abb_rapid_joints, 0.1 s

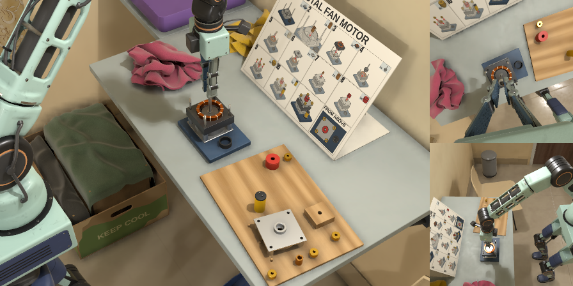R joints -9 39 3 90 -3 51 26, 568 108 153, 0 0 -100, -22 -98 0, 14. Torso joints 410. Base. Camera -60 -761 1092, 41 55 -73, 80 -59 0
MoveAbsJ [-9.4,38.9,3.0,89.6,-2.6,51.5,25.8], vmax, fine, tool0;
g_MoveTo 13.7;
Set_torso [410.0];
Set_base [0.0,0.0,0.0];

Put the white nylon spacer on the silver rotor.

MoveAbsJ [-9.4,39.1,2.9,89.6,-2.7,51.1,25.8], vmax, fine, tool0;
g_MoveTo 0.0;
Set_base [-0.2,0.1,0.0];
